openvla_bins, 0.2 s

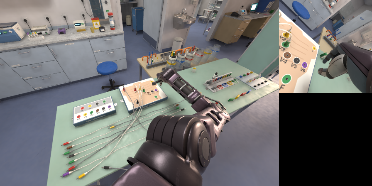R 145 -72 731, 16 54 83, -19 -81 56, 8, tips 13 25 105, 13 54 105, 6 37 62, -8 34 55, -18 33 50. Base. Head -56 48. Camera 1482, 0 -67 -74

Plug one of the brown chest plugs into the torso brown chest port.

162 143 117 136 141 104 24 128 128 128 128 128 128 128 128 128 128 128 128 128 128 128 128 128 128 128 128
